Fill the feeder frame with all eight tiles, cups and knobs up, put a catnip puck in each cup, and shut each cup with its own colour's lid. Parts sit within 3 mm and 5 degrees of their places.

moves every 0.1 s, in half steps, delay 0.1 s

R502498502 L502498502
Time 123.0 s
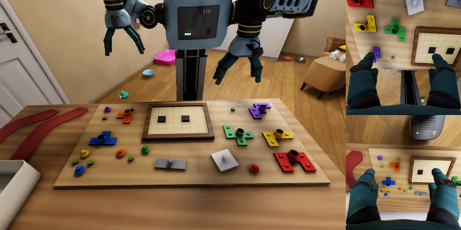C542 R453554405500600500600500502112t519434631i519566631m481566631r481434631e414503471 L553569369500600500400500497112t519566631i519434631m481434631r481566631e612525416

B504497499
B513488498
B524477496
L493504495 B534468494
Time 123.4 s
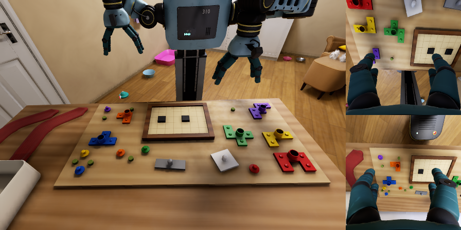C542 R450554402500600499600500502112t519434631i519566631m481566631r481434631e409503466 L549568365499600500400499498112t519566631i519434631m481434631r481566631e607525411

B540463492
B541462492
R501500504 B537466494
B528474495
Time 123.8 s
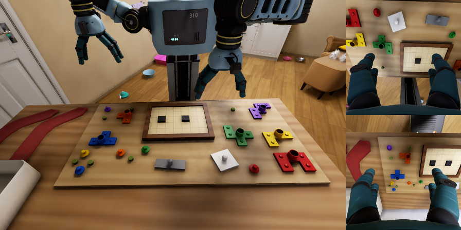C542 R431555385501600500600499500112t519434631i519566631m481566631r481434631e394503453 L530569346500600501400500500112t519566631i519434631m481434631r481566631e591525393

B516485497
hold
hold
hold
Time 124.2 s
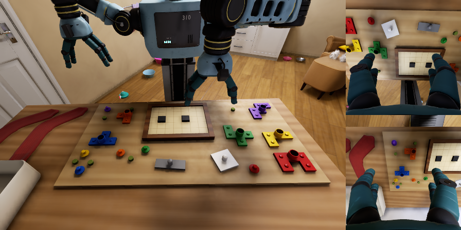C542 R428554383500600500600500499112t519434631i519566631m481566631r481434631e390503450 L526569343500600500400500501112t519566631i519434631m481434631r481566631e588525388

hold
hold
hold
hold
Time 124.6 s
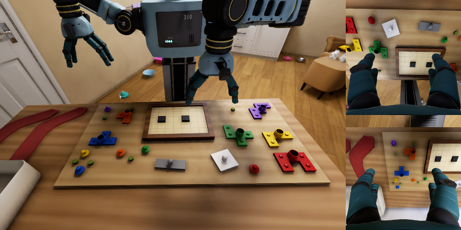C542 R427555382500600500600500499112t519434631i519566631m481566631r481434631e390503449 L526569343500600500400500501112t519566631i519434631m481434631r481566631e587525388

hold
hold
hold
hold
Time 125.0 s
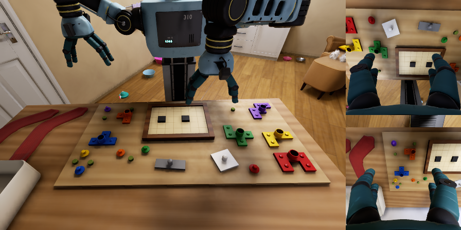C542 R427554383500600500600500499112t519434631i519566631m481566631r481434631e390503450 L526569343500600500400500501112t519566631i519434631m481434631r481566631e587525388

hold
R501500504500498500500
R497502505500492500500
R489504506500482498500e495508507
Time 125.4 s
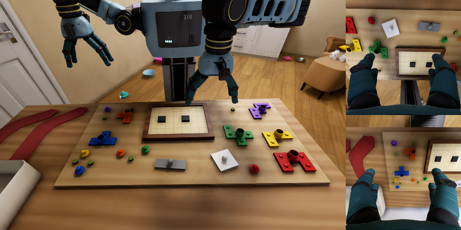C542 R427555383500600500600500501112t519434631i519566631m481566631r481434631e390504450 L526569343500600500400500501112t519566631i519434631m481434631r481566631e587525388

R479510507498470498500e491514511
R473514508497458496500e486522518
R469520510497446496500e482530519
R467528513497434496500e480538519
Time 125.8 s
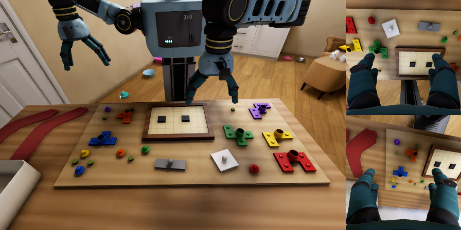C542 R423557383503600499598497522112t519434631i519566631m481566631r481434631e388508452 L526569343500600500400500501112t519566631i519434631m481434631r481566631e587525388

R467534513495422495500e480544519
R471542512495410495500e478550519
R475548512493398493500
R486554512493386493500e479562507
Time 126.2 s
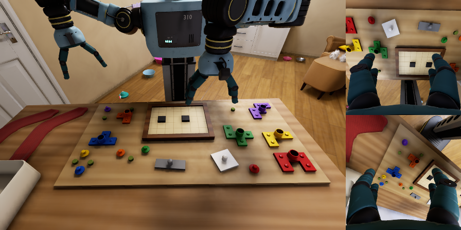C542 R418564385507600499575495566112t519434631i519566631m481566631r481434631e384516456 L526569343500600500400500501112t519566631i519434631m481434631r481566631e587525388

R497558508491376493500e479568497
R509562505489366493500e480572489
R520562501487358494500e483574478
R530562498485352494500e488568469
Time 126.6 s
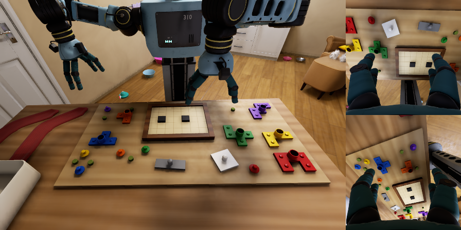C542 R418574385513599501510498600112t519434631i519566631m481566631r481434631e381527455 L526569343500600500400500501112t519566631i519434631m481434631r481566631e587525388

R540558494485348496500e488564461
R548554493484346498500e494556454
R551548491484344498500
R551542491484348500500
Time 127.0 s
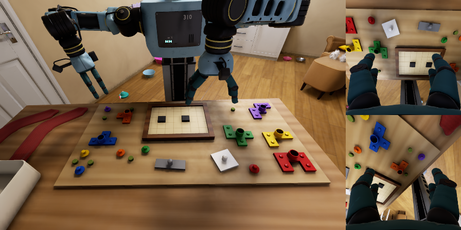C542 R424583384513599503437506578112t519434631i519566631m481566631r481434631e380535450 L526569343500600500400500501112t519566631i519434631m481434631r481566631e587525388

R549536491486352502500e504532445 Le498500500
R547530491486360504500e507520447
R543524492489370506500e509508448 Le500498500
R537520493491382507500e509504452 Le498500500
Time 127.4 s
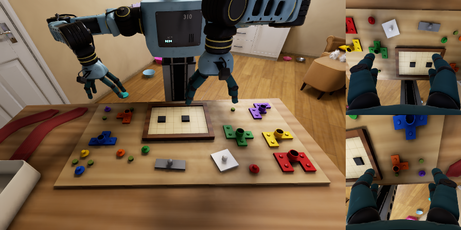C542 R432590382507600505400508494112t519434631i519566631m481566631r481434631e381542439 L526569343500600500400500501112t519566631i519434631m481434631r481566631e587524388

R531516494493396507500e508504458
R526512496495410509500e507500463
R520510497497428508500e506496469
R514506500497444507500
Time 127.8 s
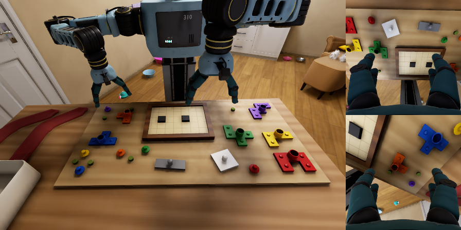C542 R437592381500600504419502442112t519434631i519566631m481566631r481434631e382542433 L526569343500600500400500501112t519566631i519434631m481434631r481566631e587524388

R510504499499462504500
hold
R502500502
R500498502500498500500
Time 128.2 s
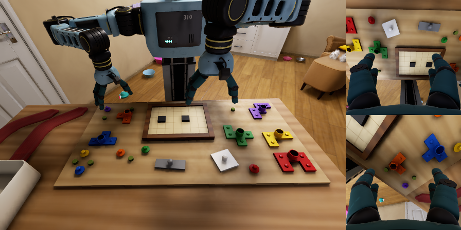C542 R438593381497600503430500429112t519434631i519566631m481566631r481434631e383541431 L526569343500600500400500501112t519566631i519434631m481434631r481566631e587524388

hold
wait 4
R505498503
hold
hold
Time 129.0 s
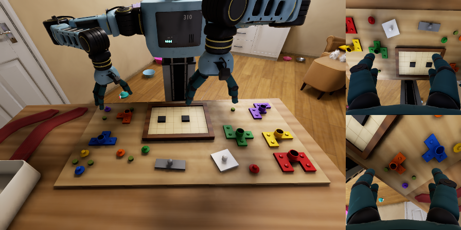C542 R438593381497600503430500429112t519434631i519566631m481566631r481434631e383541431 L526569343500600500400500501112t519566631i519434631m481434631r481566631e587524388

hold
Rt500501500i500499500m500499500r500501500 Lt500499500i500501500m500501500r500499500
R501502506t500512500i500488500m500488500r500512500 L504506501t500488500i500512500m500512500r500488500
R501508508500500502500 L508512499
R502514512t500511500i500489500m500489500r500511500 L512524496t500489500i500511500m500511500r500489500
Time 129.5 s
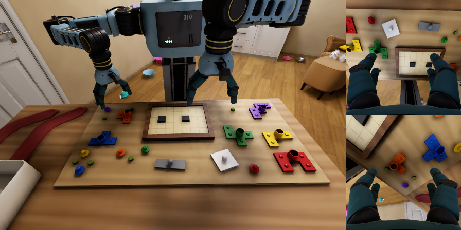C542 R438593381497600503430500429097t519444632i519557632m481557632r481443632e383541431 L526570343500600500400500501098t519556631i519443632m481443632r481557632e587525388

R504520516503500504500t500511499i500490499m500490499r500510499 L515532492500498500500t500489500i500511500m500511500r500489500
R505526520t500511500i500489500m500489500r500511500 L517542490t500489500i500511500m500511500r500489500
R505532522503500504500t500511500i500489500m500489500r500511500 L520550487502498500500t500489500i500511500m500511500r500489500
R503536524503500504500t500512500i500488500m500489500r500512500 L522556485502498500500t500489500i500511500m500511500r500489500
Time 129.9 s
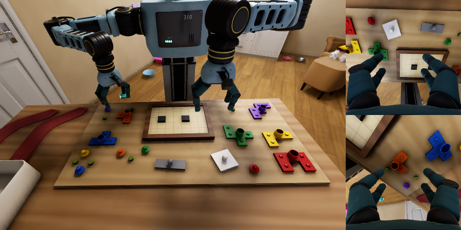C542 R438597384495600504430500429072t519457631i519545631m481545631r481455631e383542432 L529576341500600501400500500072t519543631i519455632m481455632r481545631e589528388

R504536526505500503500t500512500i500489500m500489500r500511500 L524562484t500489500i500511500m500511500r500489500
R504536526505500503500t500512500i500489500m500489500r500511500 L526562484500498502500t500489500i500511500m500511500r500489500
R505534523505500503500t500505500i500489500m500488500r500511500 L526564484500498500500t500488500i500511500m500511500r500488500
R505532522503500504500t500505500i500495500m500495500r500505500 L526562484500496500500t500488500i500512500m500512500r500488500
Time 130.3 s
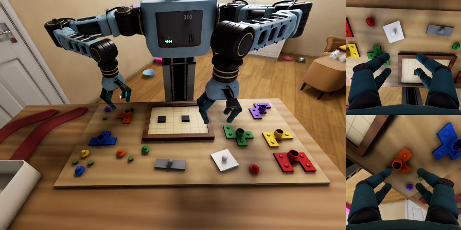C542 R438603387494600506430500429048t519470631i519534631m481534631r481466631e383543432 L532585338500600502400500499049t519531632i519466632m481466632r481534632e590531388

R505528520503500504500i500495500m500495500r500505500 L526562484t500494499i500512499m500512499r500488499
R503526518t500506499i500493499m500494499r500507499 L524560484500498500500t500496499i500506499m500506499r500494499
R503522518502500502500t500501500i500499500m500499500r500501500 L522558485500498502500t500497499i500503499m500503499r500497499
R502520516502500502500t500499500i500499500m500499500r500501500 L522556487t500493498i500509497m500509497r500491497
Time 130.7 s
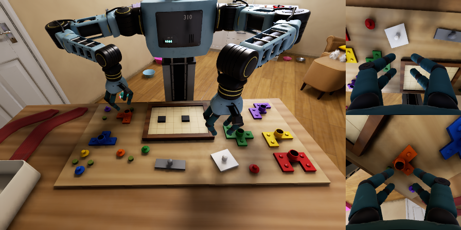C542 R439609391492599508430500429035t519475631i519526631m481527631r481474631e383545432 L536597335500600503400500497028t519522631i519477631m481477631r481523631e591537388

R502518514502500502500i500501500r500499500 L520552487500498500500t500498500i500505499m500505499r500495499
R504516512 L519548489500498500500t500494498i500511497m500511497r500489497
R503514510500500502500 L517542490500498500500t500503502i500497502m500497502r500503502
R503512510 L515538492500498500500t500503501
